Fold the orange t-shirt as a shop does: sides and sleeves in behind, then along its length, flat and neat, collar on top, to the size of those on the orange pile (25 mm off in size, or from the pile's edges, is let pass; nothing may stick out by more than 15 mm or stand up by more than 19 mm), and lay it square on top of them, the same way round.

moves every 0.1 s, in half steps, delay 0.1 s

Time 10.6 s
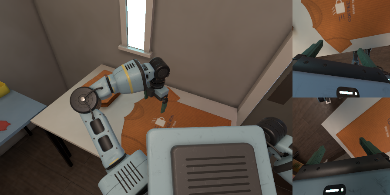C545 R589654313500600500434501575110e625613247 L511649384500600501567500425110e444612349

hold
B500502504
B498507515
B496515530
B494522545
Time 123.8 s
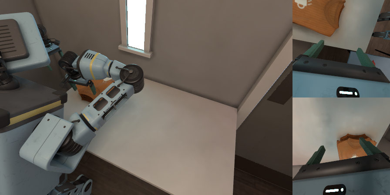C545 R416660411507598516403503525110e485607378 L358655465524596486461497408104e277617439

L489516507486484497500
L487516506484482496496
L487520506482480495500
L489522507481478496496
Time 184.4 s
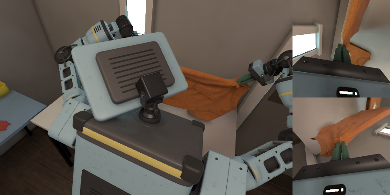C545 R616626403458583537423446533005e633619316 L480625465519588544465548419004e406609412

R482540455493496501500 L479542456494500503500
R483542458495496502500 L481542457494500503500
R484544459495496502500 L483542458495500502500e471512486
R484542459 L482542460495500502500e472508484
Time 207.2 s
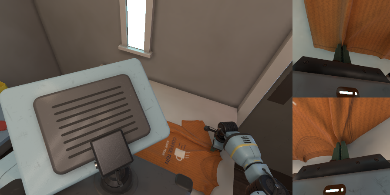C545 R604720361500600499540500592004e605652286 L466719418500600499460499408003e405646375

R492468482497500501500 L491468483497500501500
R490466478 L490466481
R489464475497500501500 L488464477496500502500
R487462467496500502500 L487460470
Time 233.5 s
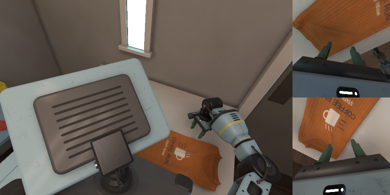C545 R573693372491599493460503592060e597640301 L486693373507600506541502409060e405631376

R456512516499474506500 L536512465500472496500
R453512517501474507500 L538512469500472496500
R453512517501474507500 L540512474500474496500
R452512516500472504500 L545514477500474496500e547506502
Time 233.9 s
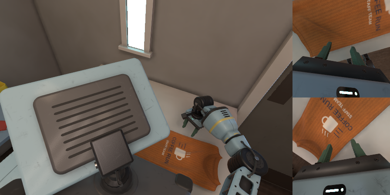C545 R563695375488599490442501581060e591641307 L494695365509599508559501419060e414634377

R446516518498472503500 L550516478499472497500
R439522518498474503500 L554520478501472498500
R431528516496474502500 L558526478501474498500
R431532516497472501500 L561528477503474499500
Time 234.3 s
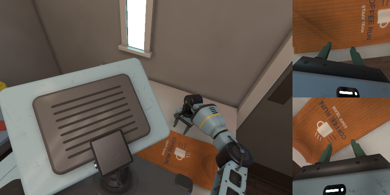C545 R551699379486598486426500567060e581643313 L504699360510599511574500433060e426636377

R434536515497474501500 L557532477503474499500
R443538511498476503500 L548534481501476498500
R456538509498476503500 L535534488501478498500e542518487
R471538507499480502500 L523536492501480498500
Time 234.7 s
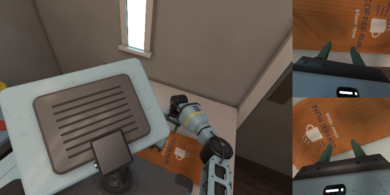C545 R537706382488597481414500551060e568646320 L517706356508599513586500449060e441642375

R485536503499484502500 L514534496501484498500
R495536502500490500500 L506534497501490498500
R499536502500496500500 L501536498
R500536500 L500536500
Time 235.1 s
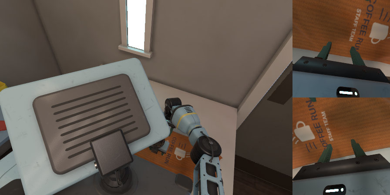C545 R532715383490597478408499540060e560650322 L520714354507599515592500460060e445646373

R498534499 L500532500500500500500
R500524500 L500522500
hold
R500502500 L500502500
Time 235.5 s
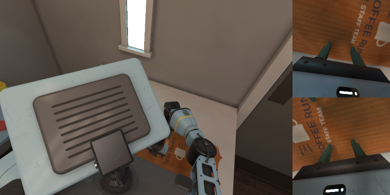C545 R532721383490597478408499540060e557653322 L520720354507599515592500460060e445650372

hold
hold
R500502500 L502502501
R501506498 L502504501
R499508497 L500506500
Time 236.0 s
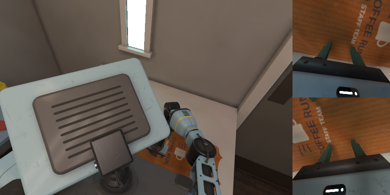C545 R532722383490597478408499540060e557653322 L520721354507599515592500460060e446650372

R499508497 L499508502
R498508499 L501508503
R500508500 L502508501
R498508499 L500506500
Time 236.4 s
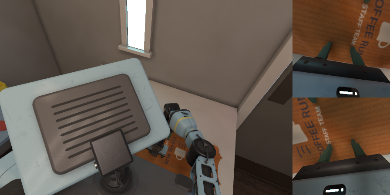C545 R532724382490597478408499540060e557654321 L520723355507599515592500460060e446651371

R499508497 L500506500
R499510497 L500508500
R499510497 L502508501
R499510497 L501508503
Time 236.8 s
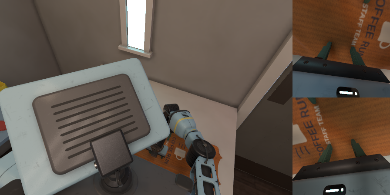C545 R532725382490597478408499540060e557655321 L520724355507599515592500460060e446652371

L501508503
R501510498499500502494 L502506501500500500494
R502508497
R504508498500500500495 L504508500500500500490
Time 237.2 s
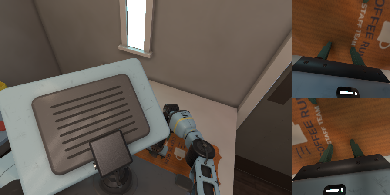C545 R532725382490597478408499540054e557655321 L521724355507599516592500460055e446652371

R505510496 L505506498
R506508497499500502495 L505506498500500500494
R506508497 L507508499
R506510497500500500495 L505506498498500499495
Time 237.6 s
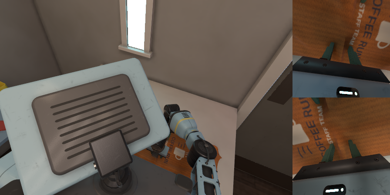C545 R533725381490597478408499540044e558655321 L522724355506599516592500460045e447652370

R506510497 L505506498
R506508497498500499495 L505508498500500500494
R509508496 L506508497
R506510497499500502495 L505506498500500500495
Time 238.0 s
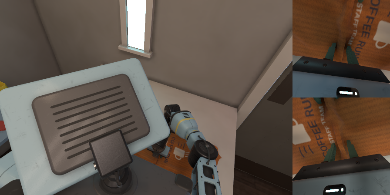C545 R534725381490597478408500540035e559655321 L523724354507599516592500460034e448653370

R509510496 L505506498
R507510495500500500494 L505508498500500500495
R509510496 L505508498
R506510497498500499495 L505508498500500500494
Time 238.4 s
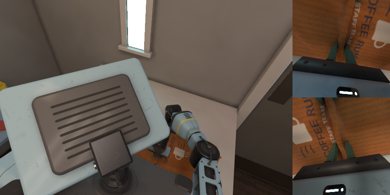C545 R535725381490597479408499540024e561655320 L524724354507599516592500460025e449653370

R506510497 L506508497
R506510497500500500494 L505506498498500499495
R509508496 L505508498
R509510496500500500494 L505508498500500500494
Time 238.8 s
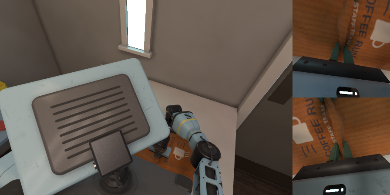C545 R536725380490597479408499540015e562655320 L525724353507599515592500460015e450653369

L506506497
R507510495497500501496 L504508498500500500497
R509510496 L505508498
R509510496 L505508498
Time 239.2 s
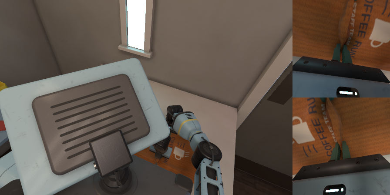C545 R537725380490597478408499540009e563655319 L526724353507598516592500460008e451653369

L506508497
R507510495
hold
hold
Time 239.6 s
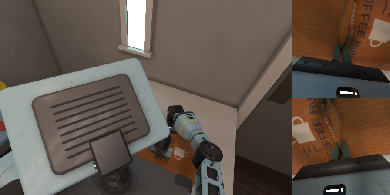C545 R538725379489597478408499540009e564655319 L526724353507598516592500460008e452653368

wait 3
R503508499
R503506499 L503506499
L503504499
R504506498
R504500498 L501500498
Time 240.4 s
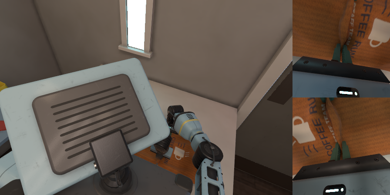C545 R538725379489597478408499540009e564655319 L527724353507599516592500460008e452653368

R505494498 L501492498
R507486499501500498500 L504482498
R507476499 L504476498
R508468498499500497500 L505470496
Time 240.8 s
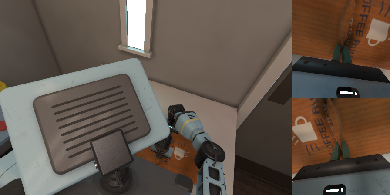C545 R539722379490597478408500540008e566654319 L527721352507599516592500460008e452652369

R508466498 L505466496
R508462498 L507460495
R511456497 L510456494
R512452495 L513452494
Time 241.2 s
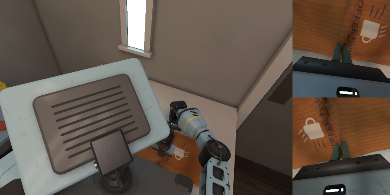C545 R541714379491597478408501540008e569650318 L528713351507599516592500460008e453649369

R513450494 L513450494e513470501
R515448495 L513448494e516466500
R513446494 L513448494
R513444494 L515446495
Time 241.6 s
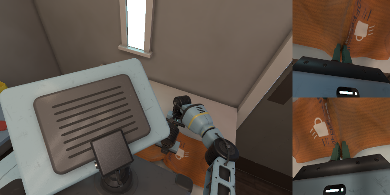C545 R544703378491597478408501540008e574645317 L531702350507599516592500460008e455643369

R513444494 L515444495
R513446494 L512444495
R509446496 L509446496
R509446496 L509446496
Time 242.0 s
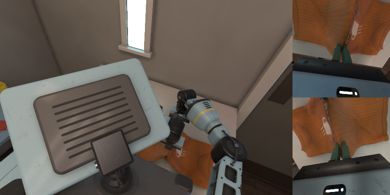C545 R546691376491597478408501540008e578639316 L534690349507599515592499460008e458637369

R509444496 L509444496
R508444493e509458496 L509444496e511464493
R507444495e506454497 L509444496e511462493
R506442497e502456497 L509444496
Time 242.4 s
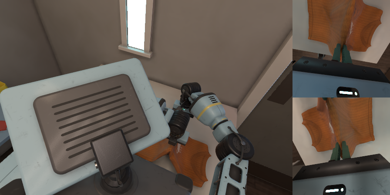C545 R548678376491597478408501540008e580632315 L536677348507599515592500460008e460630368

R506444497e500454496 L506446497
R506442497e500452496 L505444498
R505446498e496450495 L505444498
R503444499e491456500 L503444499502500501500
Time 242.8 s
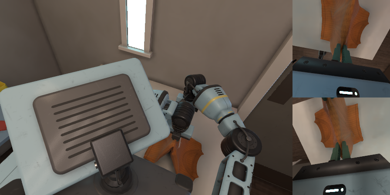C545 R550668375491597478408501540008e580622315 L538667347507599515592499460008e462623366

R500440500e488454498 L502442501
R499446497e488458498 L500446500e501454489
R500440500e485458498 L500440500e497444489
R498450499e482466499 L498448499e498458492
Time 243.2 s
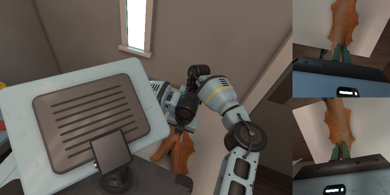C545 R550654375491597478408501540008e578611314 L538653347507598516592500460008e463614364

R497442501e479460500 L499444502e498464487
R498448499500498500500e480464498 L499448502e498460487
R497454501e480468498 L499454502e495458484
R499458502e479468497 L499458502e497462485
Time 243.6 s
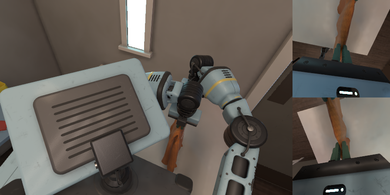C545 R550642375491597478408501540008e574604314 L538641347507598516592500460008e463606362

R499464502 L499464502e499476490
R499466502 L500466500e500482491
R498472499 L500472500e499486493
R498478499 L497478501e499484493
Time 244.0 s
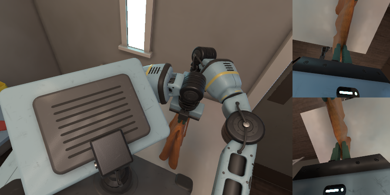C545 R549634375491597478408501539008e569599314 L538633347507599516592500460008e462599359

R500480500 L497480501e498480492
R498488499 L499488502e497484494
L500496500
hold
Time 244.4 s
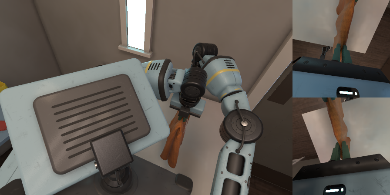C545 R549631375491597478408501540008e567597314 L537630347507599516592500460008e461596358

hold
hold
hold
hold
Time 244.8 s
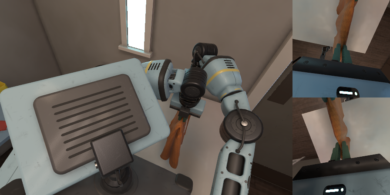C545 R549631375491597478408501540008e567597314 L537630347507599516592500460008e461596358

hold
hold
hold
hold
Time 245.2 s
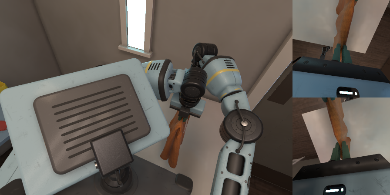C545 R549631375491597478408501540008e567597314 L537630347507599516592500460008e461596358

hold
hold
hold
hold
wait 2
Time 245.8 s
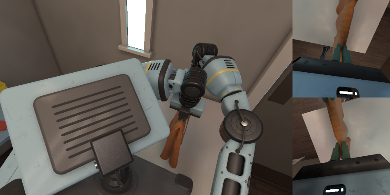C545 R549631375491597478408501540008e567597314 L537630347507599516592500460008e461596358

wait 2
R499500502500504500500 L495500502500504500500
R497500501500508500500 L488498505500508500500
R496500500500512500500 L483498506500510500500
R494498499500514500500 L480500507500512500500
R492498498499516502500 L478500506500516500500
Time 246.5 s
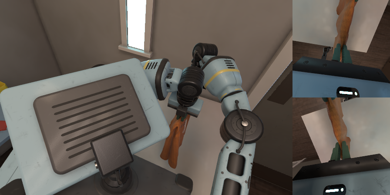C545 R549631375490597478410501545008e567597314 L535630348508598515590500456008e459596359

R492498498499518502500 L474498509500518500500
R490498497500520500500 L472498509500520500500
R489498496502522501500 L469498510499522502500
R486498497502524501500 L464500512499526502500
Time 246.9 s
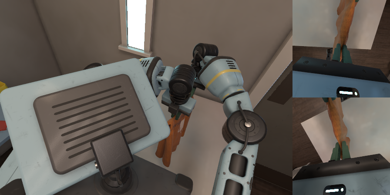C545 R547631375487597480417501556008e569597313 L530629350510598514583500444008e453597363

R484498496500526500500 L461500512500528500500
R481500494499528502500 L460500514500528500500e450494515
R481500494499528502500 L460498514500528500500e448484510
R482498492500528500500 L461498512500528500500e452496512
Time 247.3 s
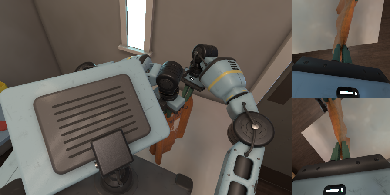C545 R543631374483597483430500571008e572596310 L521630353512599512570500429008e444599367

R479498493500530500500 L461500512500528500500
R477502492499530502500 L462502515500528500500
R477500492499528502500 L461500517500528500500
R475500491500528500500e509484484 L460500514499528502500
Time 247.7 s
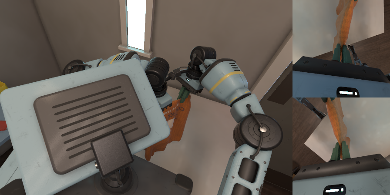C545 R539631372479597487447500585008e575595308 L513629355515598509553500415008e434600370

R472500489500528500500 L460500514499528502500
R469500485500528500500 L460502514500528500500
R469502485500528500500 L459502516500528500500
R467502486499528502500 L460502514500528500500
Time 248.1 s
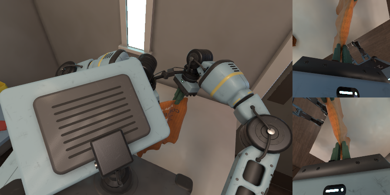C545 R533631369477597492466500594008e577592305 L504630359516598506534500406007e425604373

R467502486499528502500 L460502514500528500500
R468502484500528500500 L462502515500528500500
R466502483500528500500 L462504515500528500500e465510501
R465502485500528500500 L464504514502528501500e458500497
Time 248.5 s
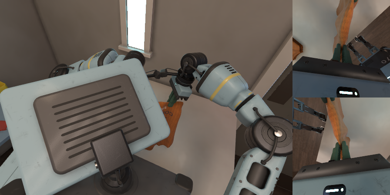C545 R526632366476597497487500599008e579589302 L495630362517598502513500401007e417608374

R465502485500530500500 L465502512500528500500e456492493
R463504484499530502500 L465502512500528500500
R462502485499528502500 L467502513500528500500
R464504486500528500500 L469504514499528502500
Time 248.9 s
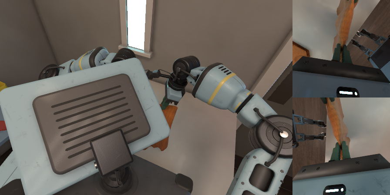C545 R518632362476597502509500600008e578585300 L487631365518598499492500400007e408608373

R463502488500526500500 L469500514500528500500
R466502487500524500500 L472502512500526500500
R468502487500524500500 L475502511500524500500e476498493
R472500489500522500500e491496500 L478502510500520500500e474490492
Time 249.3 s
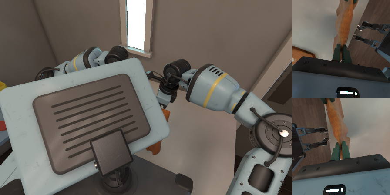C545 R510633360477597507529500596007e575581299 L481632368517598495471500404007e402612373

R474500490500518500500e493500505 L481502510500518500500e479494493
R477502492500516500500e494498503 L483502509500516500500
R479500493502514501500e492496502 L486500508500514500500
R481502494499512502500e495502504 L488502505500512500500
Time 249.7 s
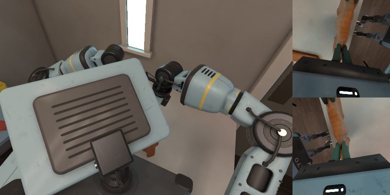C545 R504633357478597511543500590007e573580299 L476632370516598492458500409007e398611372

R484500496499510502500e496504507 L491500504502510501500
R492500498500506500500e498502503
L499500502500502500500
hold
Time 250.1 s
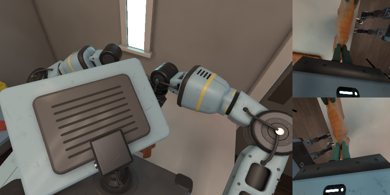C545 R501634356479597512549500587007e572580300 L474632371515599492452500412007e397612372

hold
hold
B500502500
B500504500
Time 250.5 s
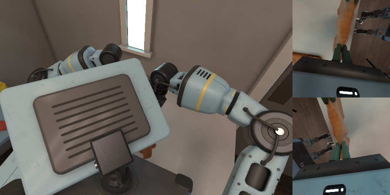C545 R501634356479597512549500587007e572580300 L474632371515599492451500413007e397612372

B501507500
B501510501
B501513501
B500516501
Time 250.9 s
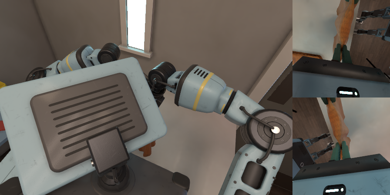C545 R499634358478597512549500587007e569580301 L472632372515599492451500413007e394612373

B500519501
B501521501
B502523501
B501526501
